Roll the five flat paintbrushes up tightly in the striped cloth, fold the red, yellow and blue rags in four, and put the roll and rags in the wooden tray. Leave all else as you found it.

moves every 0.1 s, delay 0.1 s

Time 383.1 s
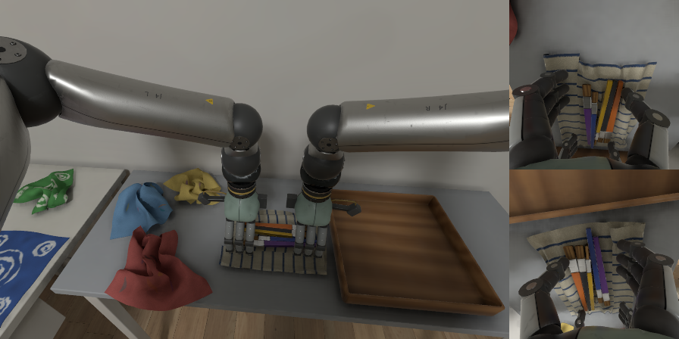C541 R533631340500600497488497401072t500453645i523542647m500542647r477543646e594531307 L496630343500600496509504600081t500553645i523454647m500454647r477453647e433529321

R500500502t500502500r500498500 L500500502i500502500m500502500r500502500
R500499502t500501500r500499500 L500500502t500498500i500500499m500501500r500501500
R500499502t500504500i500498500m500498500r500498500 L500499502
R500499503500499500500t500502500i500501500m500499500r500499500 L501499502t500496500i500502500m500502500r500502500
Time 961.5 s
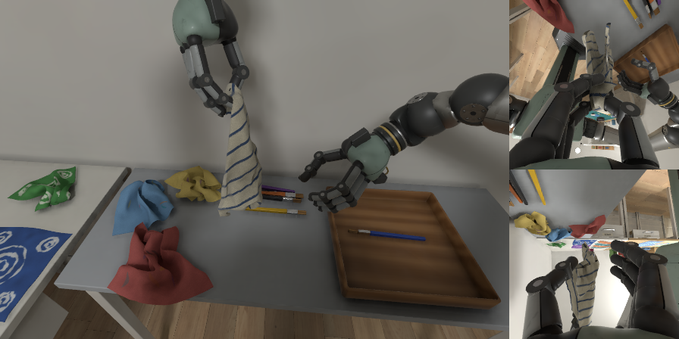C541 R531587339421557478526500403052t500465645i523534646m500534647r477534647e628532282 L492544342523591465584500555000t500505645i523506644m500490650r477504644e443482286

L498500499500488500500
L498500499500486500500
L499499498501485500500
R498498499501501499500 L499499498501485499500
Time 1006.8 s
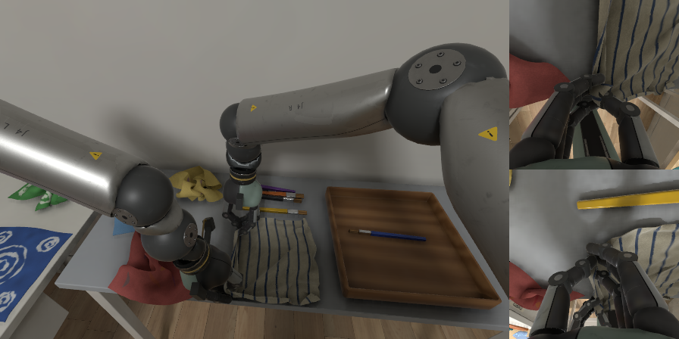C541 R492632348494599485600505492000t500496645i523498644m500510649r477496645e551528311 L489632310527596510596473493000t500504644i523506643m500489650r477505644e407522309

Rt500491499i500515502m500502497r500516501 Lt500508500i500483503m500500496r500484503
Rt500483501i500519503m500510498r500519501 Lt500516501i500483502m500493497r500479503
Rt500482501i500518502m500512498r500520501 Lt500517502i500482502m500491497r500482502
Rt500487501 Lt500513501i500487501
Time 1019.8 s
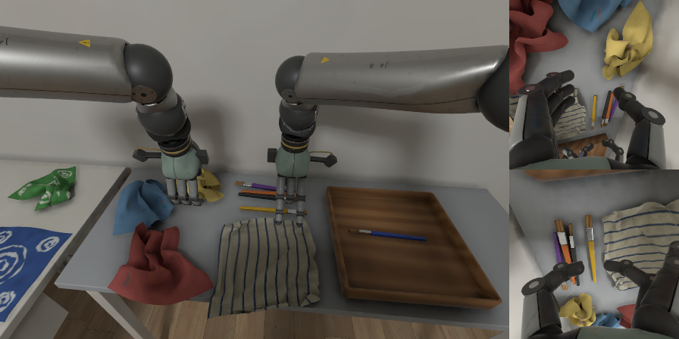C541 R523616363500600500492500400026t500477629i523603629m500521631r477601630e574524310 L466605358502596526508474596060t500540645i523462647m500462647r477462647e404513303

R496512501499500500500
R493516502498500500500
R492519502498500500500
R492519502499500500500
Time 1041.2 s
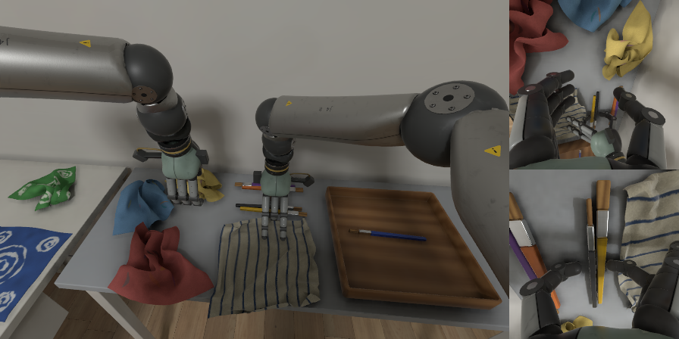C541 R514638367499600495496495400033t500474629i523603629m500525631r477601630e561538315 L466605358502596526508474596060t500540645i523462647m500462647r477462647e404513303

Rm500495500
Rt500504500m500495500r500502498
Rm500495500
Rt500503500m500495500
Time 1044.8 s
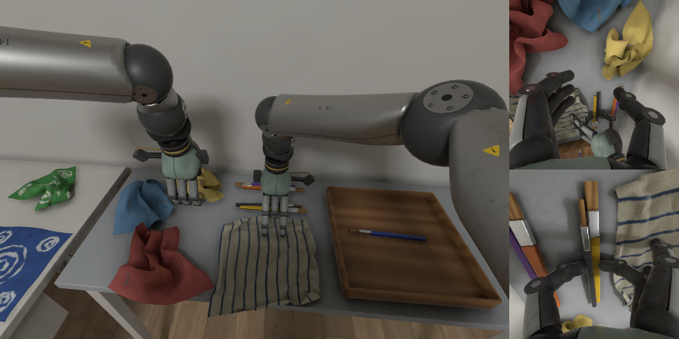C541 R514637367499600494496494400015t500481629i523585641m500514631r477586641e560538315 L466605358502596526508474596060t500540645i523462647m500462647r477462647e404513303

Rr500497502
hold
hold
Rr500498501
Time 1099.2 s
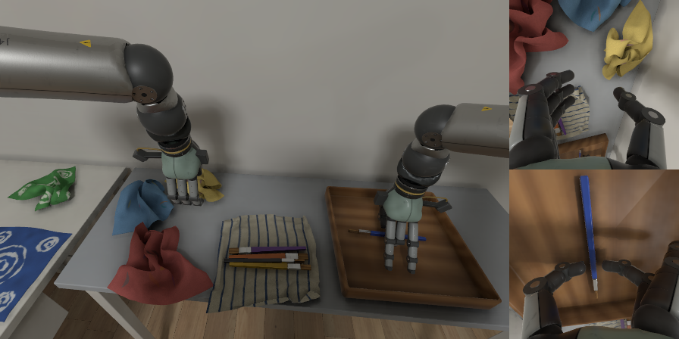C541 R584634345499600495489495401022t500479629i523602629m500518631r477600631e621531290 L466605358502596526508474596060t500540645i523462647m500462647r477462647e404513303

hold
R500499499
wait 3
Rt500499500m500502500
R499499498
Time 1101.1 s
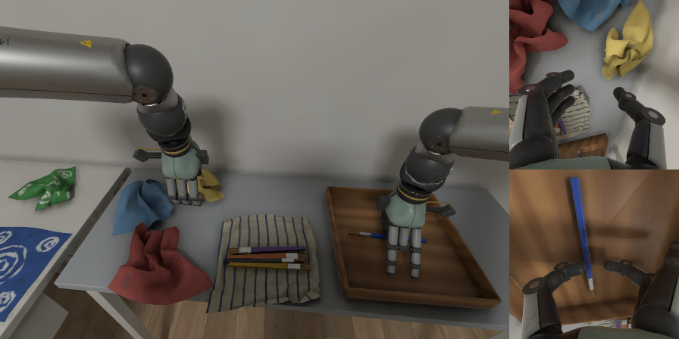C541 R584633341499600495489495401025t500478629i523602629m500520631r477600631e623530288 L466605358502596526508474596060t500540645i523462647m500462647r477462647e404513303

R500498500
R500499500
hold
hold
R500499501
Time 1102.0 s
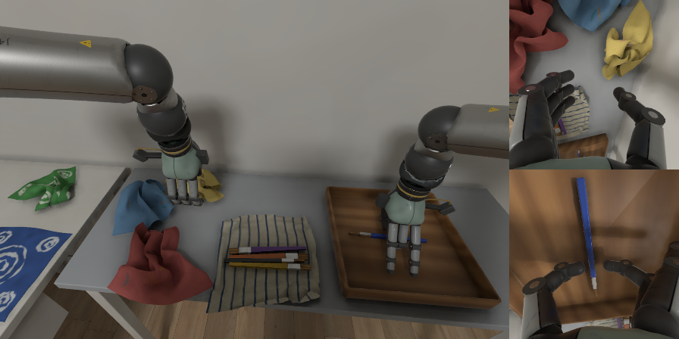C541 R584633343499600495489495401025t500478629i523602629m500520631r477600631e622530289 L466605358502596526508474596060t500540645i523462647m500462647r477462647e404513303

R500505500500500500500
R500502499
hold
hold
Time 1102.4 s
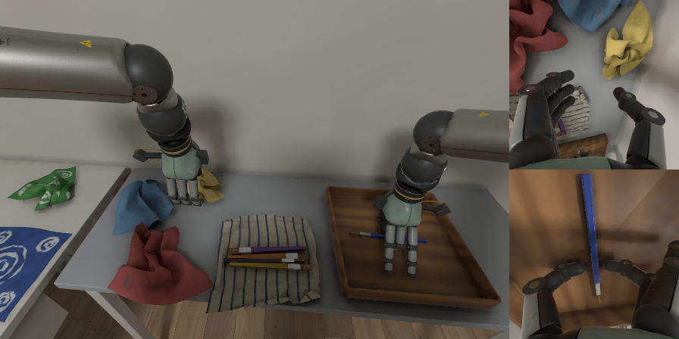C541 R584636344500600495489495401025t500478629i523602629m500520631r477600631e621532290 L466605358502596526508474596060t500540645i523462647m500462647r477462647e404513303

hold
R499500499
hold
R500500499
R500501498
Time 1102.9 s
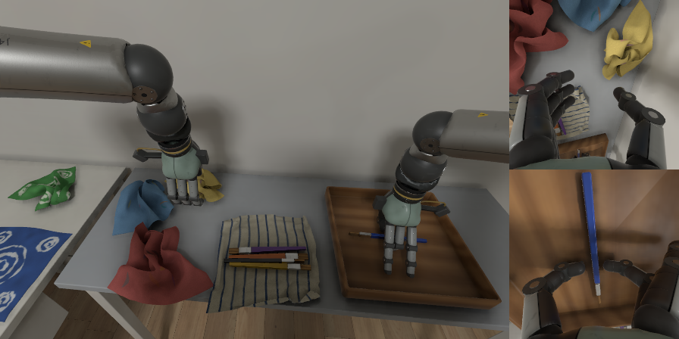C541 R584636344500600495489495401025t500478629i523602629m500520631r477600631e621532290 L466605358502596526508474596060t500540645i523462647m500462647r477462647e404513303

hold
R500500499
R500500499
hold
R499500499
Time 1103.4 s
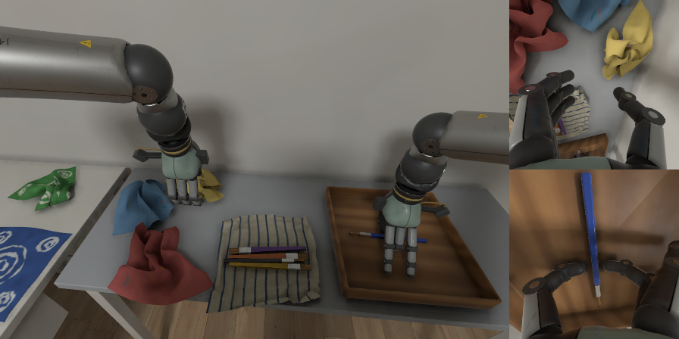C541 R584637344500600495489495401025t500478629i523602629m500520631r477600631e621532290 L466605358502596526508474596060t500540645i523462647m500462647r477462647e404513303

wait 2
R500500499
Rt500502500m500498500r500503498
Rt500505500m500495500
hold
Rm500495500
Rt500503501m500495500
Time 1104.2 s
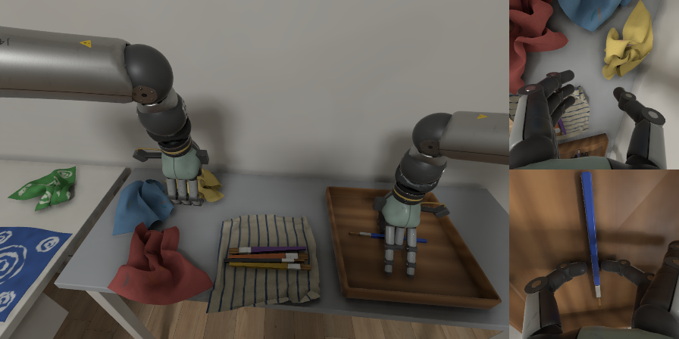C541 R584637344500600495489495401018t500482628i523602629m500517631r477602630e621532290 L466605358502596526508474596060t500540645i523462647m500462647r477462647e404513303

Rm500495500
Rt500503500m500495500
Rt500504500m500495500
Rt500504500m500495500
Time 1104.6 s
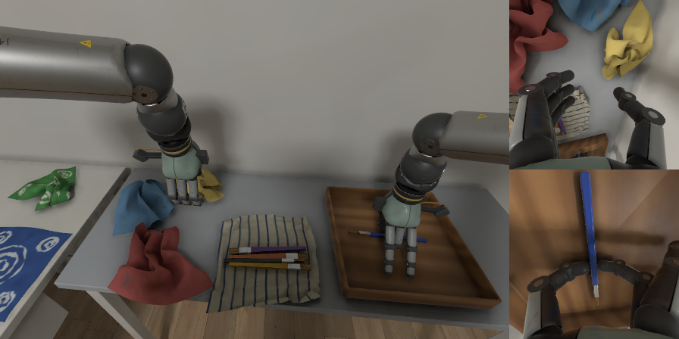C541 R584637344500600495489495401009t500484629i523602629m500511631r477602629e621532290 L466605358502596526508474596060t500540645i523462647m500462647r477462647e404513303

Rt500499500m500499499
Rt500501499i500498502m500496497r500498502
Rt500501498i500494505m500495496r500494505
Rt500503498m500494497
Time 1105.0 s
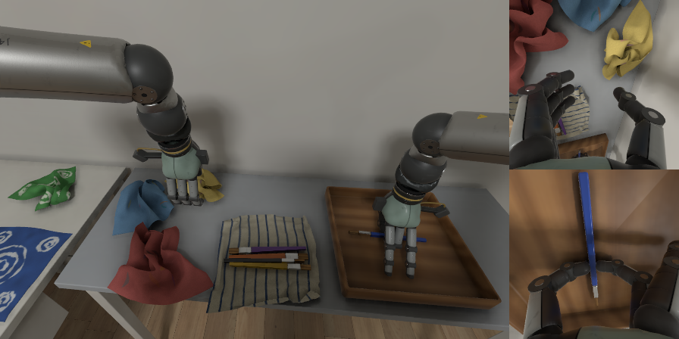C541 R584637344500600495489495401006t500486629i523602630m500509630r477602630e621532290 L466605358502596526508474596060t500540645i523462647m500462647r477462647e404513303

R500500499t500503499i500494505m500495498r500494505
Ri500494505r500494505
R499500499i500494505r500493505
Ri500496503
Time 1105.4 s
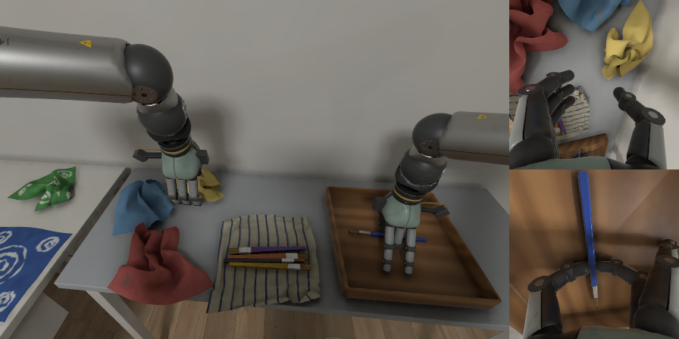C541 R584637344500600495489495401005t500486628i523594636m500509630r477595636e621532290 L466605358502596526508474596060t500540645i523462647m500462647r477462647e404513303

R500501499
Rr500495503
R500500499r500494504
hold
hold
hold
R500500500
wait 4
R500498500
R500495500
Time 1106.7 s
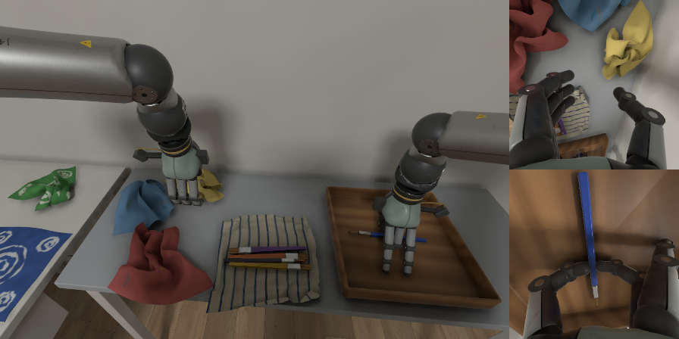C541 R584637344499600494489494401005t500486628i523593638m500509630r477591638e621532291 L466605358502596526508474596060t500540645i523462647m500462647r477462647e404514303

R500493500
R500491499
R499487499
R499484499
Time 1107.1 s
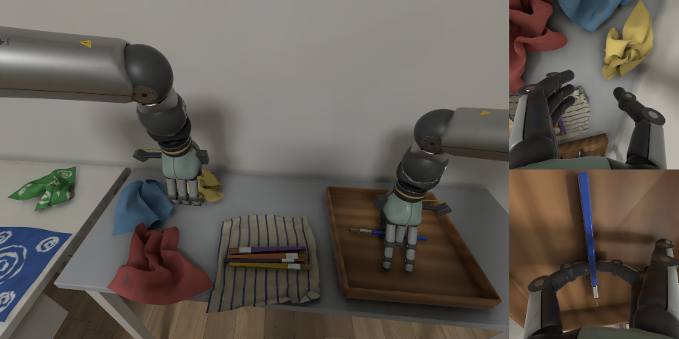C541 R584635344500600494489494401005t500486628i523592638m500509630r477587641e621531290 L466605358502596526508474596060t500540645i523462647m500462647r477462647e404513303

R500484499
R500487499
R499491499
hold
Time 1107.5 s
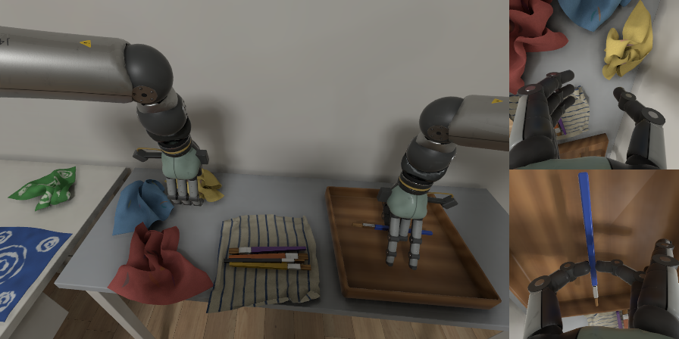C541 R584628344500600495489495401005t500486628i523592638m500509630r477587641e621529288 L466605358502596526508474596060t500540645i523462647m500462647r477462647e404513303

R500499499
hold
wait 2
R498496498
R495492496
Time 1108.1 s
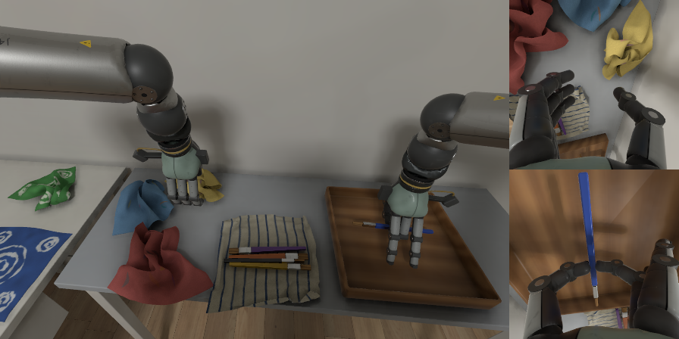C541 R584628344500600495489495401005t500486628i523592638m500509630r477587641e621528288 L466605358502596526508474596060t500540645i523462647m500462647r477462647e404513303

R491486494499500500500
R487482492
R479483491499500500500
R472486491499500500500
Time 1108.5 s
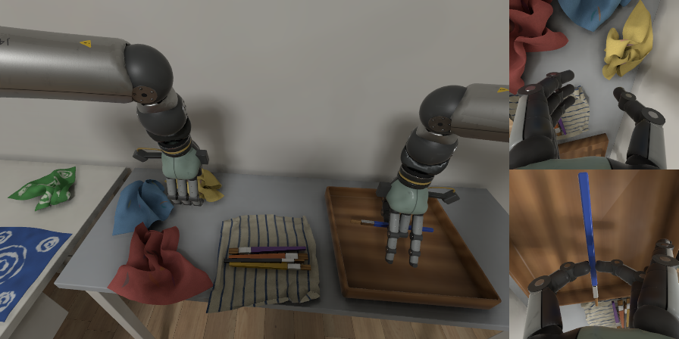C541 R581623342500600494489494401005t500486628i523592638m500509630r477587641e621526288 L466605358502596526508474596060t500540645i523462647m500462647r477462647e404513303

R467492493498499500500e483493512
R466496495e481494514
R466498495499499500500
R465499495499498501500
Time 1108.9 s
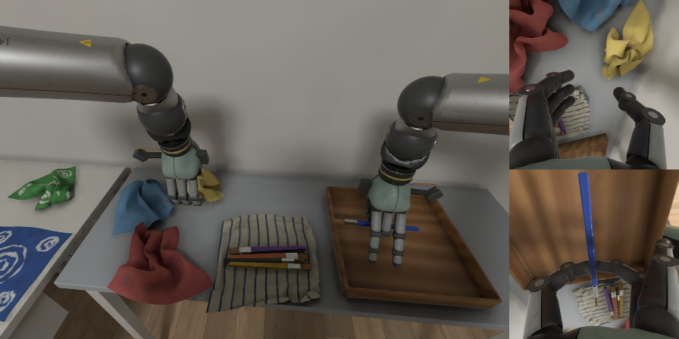C541 R568619339500600492490492401005t500486628i523592638m500509630r477587641e615523291 L466604358502597526508474596060t500540645i523462647m500462647r477462647e404513303

R465499495
R465499495499499500500
R465499495499499500500
R465499495499498501500e476498514
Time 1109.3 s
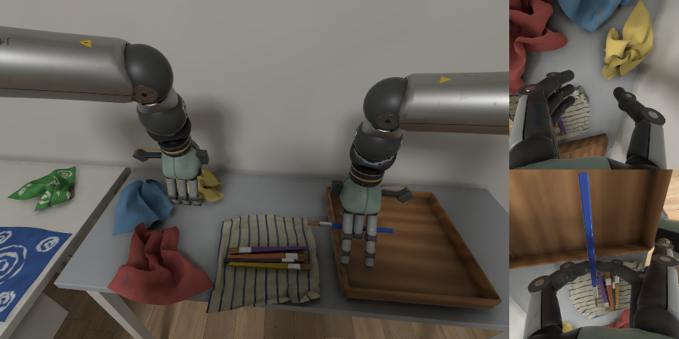C541 R552619337500600490492490401005t500486628i523592638m500509630r477587641e607522297 L466605358502596526508474596060t500540645i523462647m500462647r477462647e404513303

R466500495e472491511
R467500495499499500500e471490510
R467501495499499500500e472497511
R466502495
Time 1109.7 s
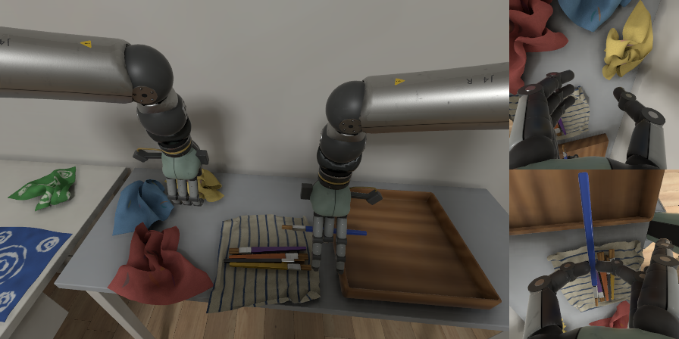C541 R537619335500599489494489401005t500486628i523592638m500509630r477587641e595520302 L466605358502596526508474596060t500540645i523462647m500462647r477462647e404514303

R468507495499498501500
R469511494
R470515494499498500500
R472517494500498500500
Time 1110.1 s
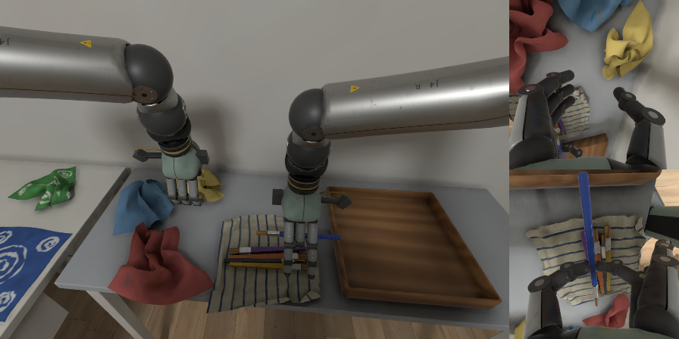C541 R523622332500599487496487401005t500486628i523592638m500509630r477587641e585522307 L466605358502596526508474596060t500540645i523462647m500462647r477462647e404513303

R475517494500498500500
R479514495500498501500
R486509496
R492506497
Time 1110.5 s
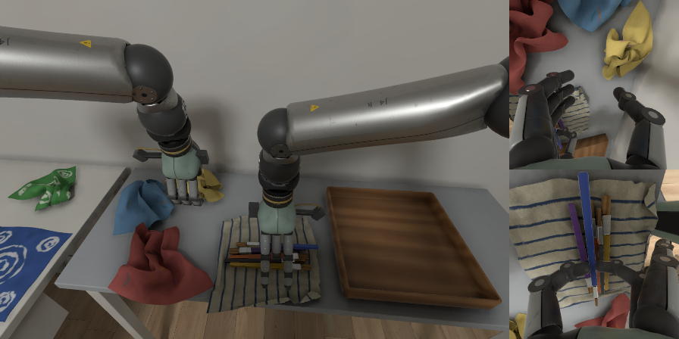C541 R512629330500599486499486401005t500486628i523592638m500509630r477587641e575527311 L466605358502596526508474596060t500540645i523462647m500462647r477462647e405513303

R497502498500500500500
hold
hold
R501500499
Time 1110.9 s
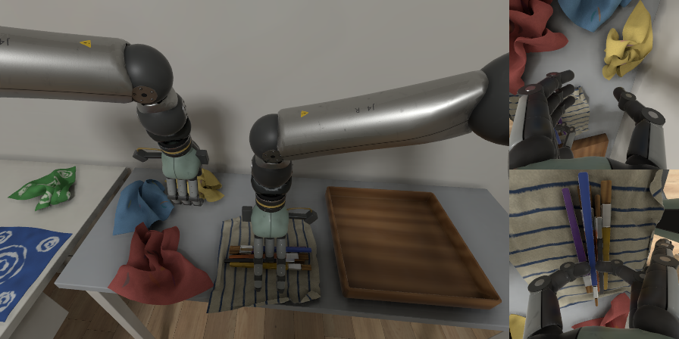C541 R509631329500599486500486401005t500486628i523592638m500509630r477587641e573528312 L466605358502596526508474596060t500540645i523462647m500462647r477462647e404513303

hold
hold
R501499499
R502499499
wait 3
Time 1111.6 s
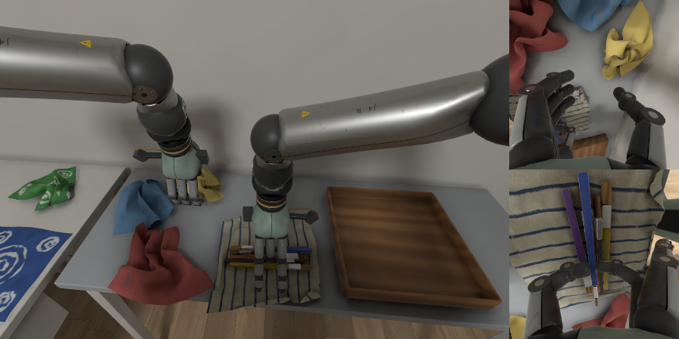C541 R510631329500599486500486401005t500486628i523592638m500509630r477587641e573528312 L466605358502596526508474596060t500540645i523462647m500462647r477462647e404513303

R501500499
R500501499500499500500
R500502499
R499503499500499500500
R499504499500498500500
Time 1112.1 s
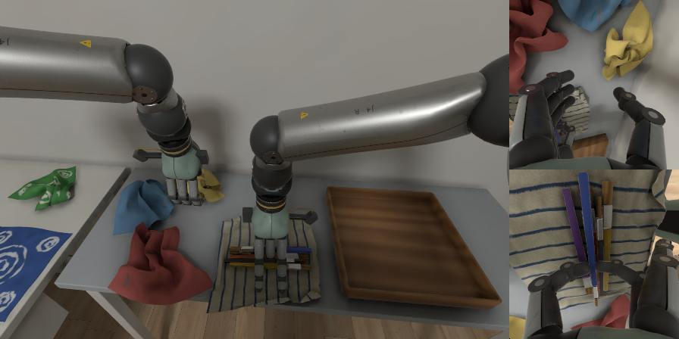C541 R510632329500599486501486401005t500486628i523592638m500509630r477587641e573528312 L466605358502596526508474596060t500540645i523462647m500462647r477462647e404513303

R499504499
R500502499500499500500
R501501499
R501500499
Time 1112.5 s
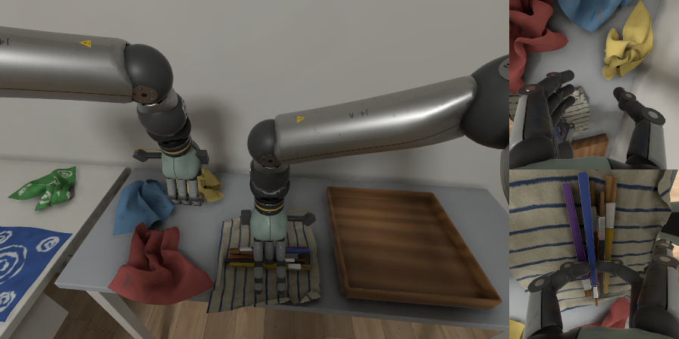C541 R509634329501599486503486401005t500486628i523592638m500509630r477587641e572530312 L466605358502596526508474596060t500540645i523462647m500462647r477462647e404513303

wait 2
Rt500501500m500497499
Rt500499500m500499500
Rm500501500
hold
Rt500499499m500501499
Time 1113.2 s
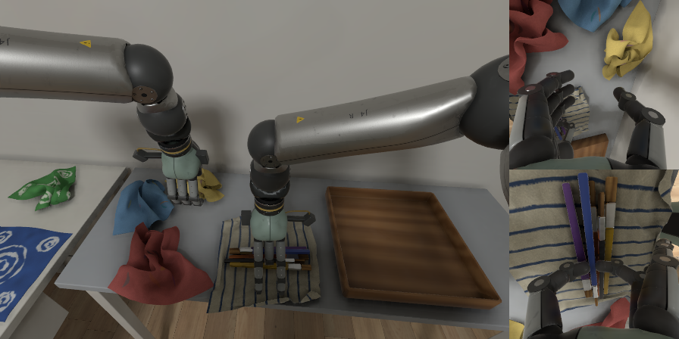C541 R509634329501599486503486401007t500485629i523592638m500509631r477587641e572530312 L466605358502596526508474596060t500540645i523462647m500462647r477462647e404513303

Rt500498500m500501500
Rt500494500i500501499m500506500r500501499
Rt500492500i500506496m500510500r500508494
Rt500490501i500507494m500512500r500511492
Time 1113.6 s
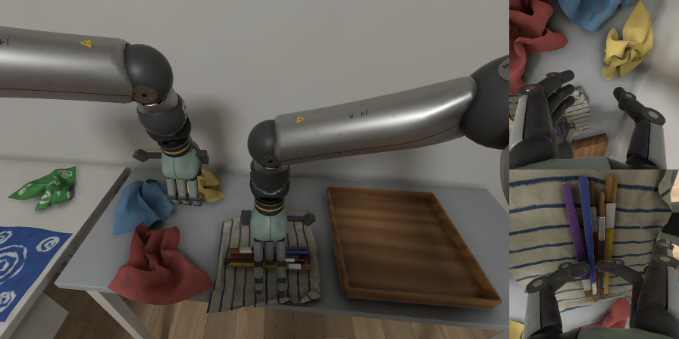C541 R509634329501599486503486401011t500483628i523591638m500512631r477587641e572530312 L466605358502596526508474596060t500540645i523462647m500462647r477462647e404513303

Rt500489501i500507494m500512500r500512491
Rt500488502i500507494m500512500r500509493
Rt500488505i500508493m500512503
Rt500488510m500512508
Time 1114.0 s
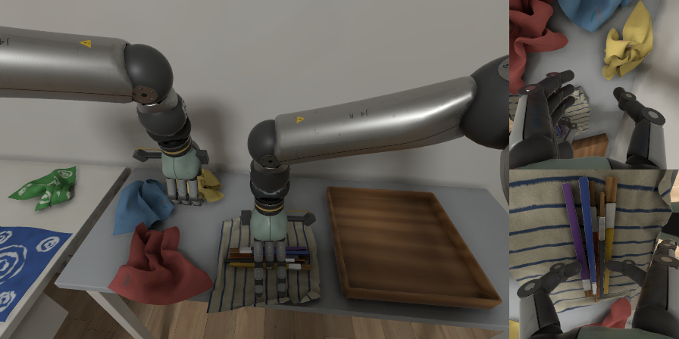C541 R509634329501599486503486401037t500471629i523597634m500526631r477599632e572530312 L466605358502596526508474596060t500540645i523462647m500462647r477462647e404513303

Rt500489512m500511511r500502499
Rt500490511m500508511
Rt500494507m500506508
Rt500496504
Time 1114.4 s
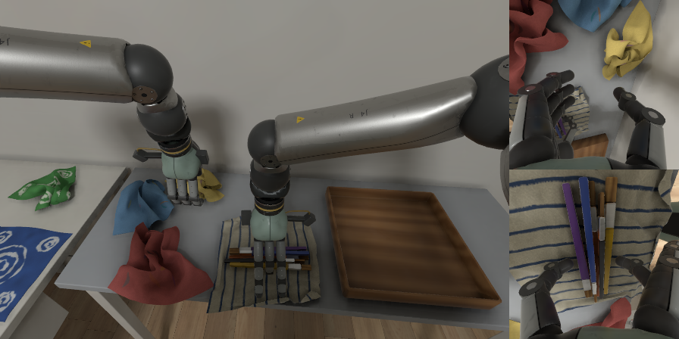C541 R509634329501599486503486401064t500459641i523600631m500541642r477603629e572529312 L466605358502596526508474596060t500540645i523462647m500462647r477462647e404513303

hold
Rt500496500r500502498
Rt500495499
hold
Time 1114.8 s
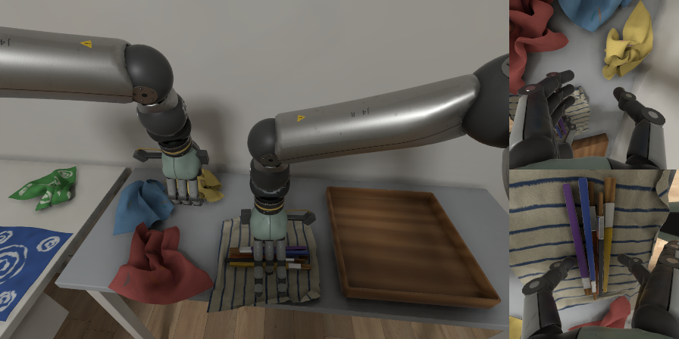C541 R509633330501599487503487401066t500461644i523601631m500544646r477601631e572529313 L466605359502596526508474596060t500540645i523462647m500462647r477462647e404514304

Rt500494499
Rt500493500
Rt500492500
Rt500493501
